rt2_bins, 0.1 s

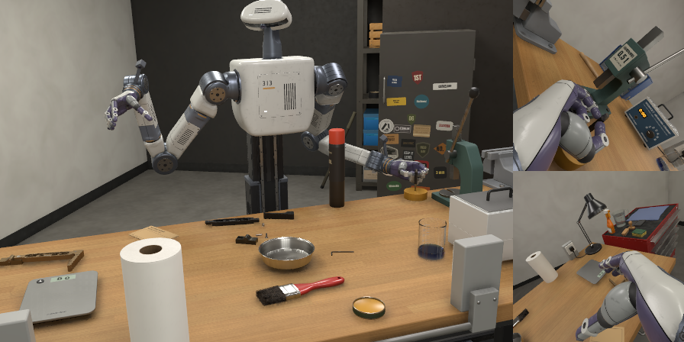R 279 -527 355, 78 31 -54, 41 -91 8, 96, tips 15 -12 123, 21 106 124, 4 106 125, -13 107 122, -28 104 102. L 354 430 82, 96 -27 -9, -27 -96 0, 0, tips 18 -34 107, 19 -54 108, 7 -43 69, -10 -41 61, -21 -40 55. Base. Camera 1921 -543 619, -93 23 -27, 25 97 -4

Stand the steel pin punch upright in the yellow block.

0 128 128 128 128 128 128 0 128 128 128 128 128 128 128 128 128 128 128 128 128 128 128 128 128 127 128 128 128 255 128 128 128 128 128 128 128 128 128 128 128 128 128 128 128 128 128 128
